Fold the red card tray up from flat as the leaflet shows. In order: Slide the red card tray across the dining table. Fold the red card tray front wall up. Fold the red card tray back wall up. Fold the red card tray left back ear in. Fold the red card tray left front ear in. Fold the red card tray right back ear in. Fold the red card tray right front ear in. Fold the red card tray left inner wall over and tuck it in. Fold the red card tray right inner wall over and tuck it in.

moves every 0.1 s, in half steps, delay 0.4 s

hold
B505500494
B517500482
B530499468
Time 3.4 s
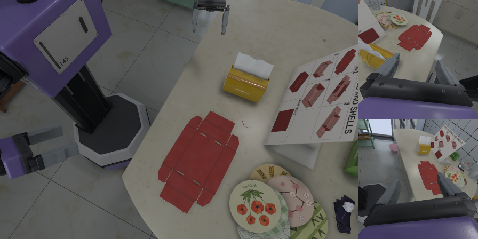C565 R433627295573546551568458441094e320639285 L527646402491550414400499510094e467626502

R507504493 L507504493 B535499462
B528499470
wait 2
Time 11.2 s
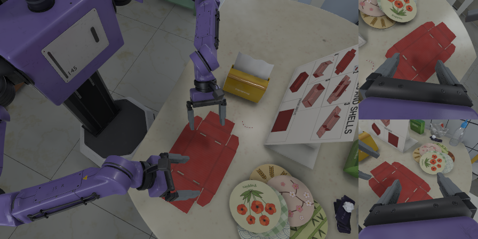C565 R509660279580559510526481405094e383638255 L525671322510578438401500483094e519628440

R486524529508494520500e519516511
R492514519
hold
R498504503501500503500
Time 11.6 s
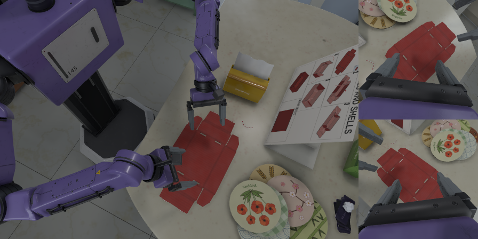C565 R507669287565574518531495405094e390643258 L525672322510578438401500483094e519628440

hold
hold
R500498500
R500500500500500500475 L500500500500500500475
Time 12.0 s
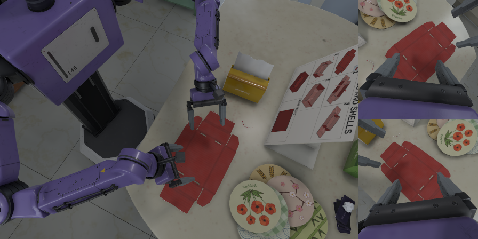C565 R506672290560577521534500406094e393645259 L525672322510578438401500483094e519628440

R506518506 L501518496
R512544511500500500461 L499544490500500500460
R518568517 L499570483501500498475
R524580518500500500475 L499582480499500497469
R524586521 L498586477
R524586521500500500482 L497586479498500499482e494544477
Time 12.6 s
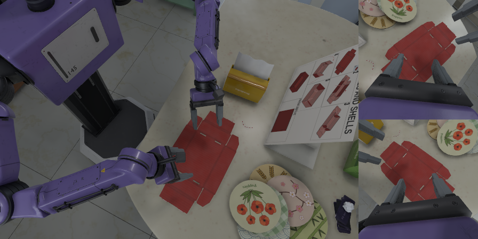C565 R506672290559578521533500406069e393645259 L525672322510578438401500483069e519628440

R522582522 L499584480
R519578518 L499578483
R514566512e509534523 L499566487
R507554507 L497552493
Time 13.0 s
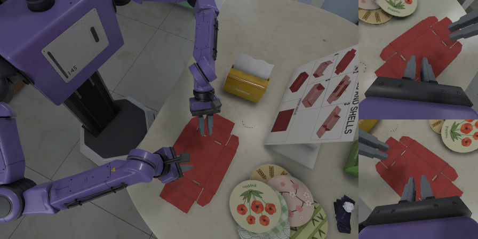C565 R509683292559578521534500406018e395650261 L525683319511578438401500483018e519633437

R502534504 L499534497
hold
R489510502 L490512501
R473510501 L473512501
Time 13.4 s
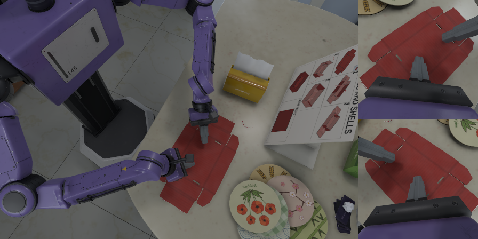C565 R512696295559578521534500406000e398655265 L524696316511578438401500484000e518639433

R453510502501502503500 L453512502
R433510503501502503500 L433514503503502502500
R421510503 L420514502
R415512501 L413514500
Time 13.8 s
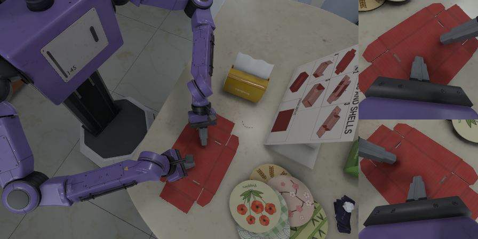C565 R512699296560577521534499406000e398657266 L524699316511577437401501483000e518640432

R415512501 L411514500502502504500
R417512502 L413514500e493522488
R421512503502502504500 L420514502
R431512502 L427514502502502504500
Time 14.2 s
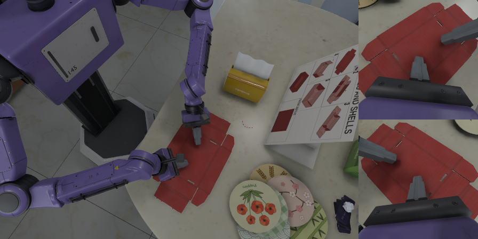C565 R505699296561577520533499406000e390657264 L517699316512577437401502483000e518641433

R448512502 L445514499
R468512501
R483512501 L481514499
hold
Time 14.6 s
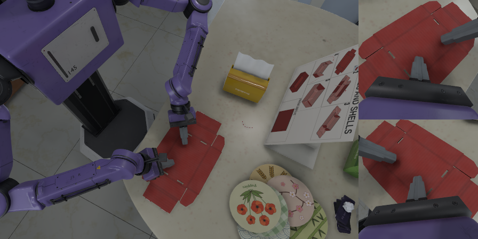C565 R492699297561577520532499405000e378654261 L505699317512577437401502484000e517643432

L491514499
hold
R493504500 L491506499503502502500
R496484499e503498499 L491488499503504502500
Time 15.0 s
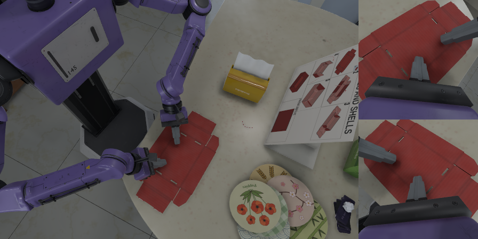C565 R487699297561576520532499405000e373652261 L499699317511577437401502484000e517644431

R511466498499490504500 L486468496506512502517
R553454497501468503500 L465454491508534498500
R595452494499444502500 L443450488513558494523
R629460495500424500500e656490511 L424460488516576491500e513454456
